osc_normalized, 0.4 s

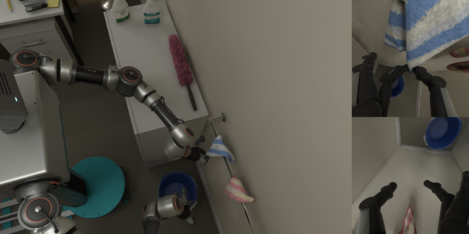R 537 -374 870, 41 -16 -90, -12 97 -23, 59, tips 0 -39 145, 23 102 129, 0 37 146, -23 102 129. L 681 -158 942, 68 -15 -72, 10 -95 30, 0, tips 0 11 146, 23 -78 145, 0 -6 147, -23 -89 140. Camera 401 -401 2115, 16 37 -92, 96 -29 5

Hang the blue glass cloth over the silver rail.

[0.000, 0.000, 0.000, 0.000, 0.000, 0.000, 0.05, 0.000, 0.000, 0.000, 0.000, 0.000, 0.000, 0.000, 0.000, 0.000, 0.000, 0.000, 0.000, 0.001, 0.004, -0.196, 0.001, 0.005, 0.002, 1.00, 0.000, 0.000, 0.000, 0.000, 0.000, 0.000, 0.000, 0.000, 0.000, 0.000, 0.000, 0.000]
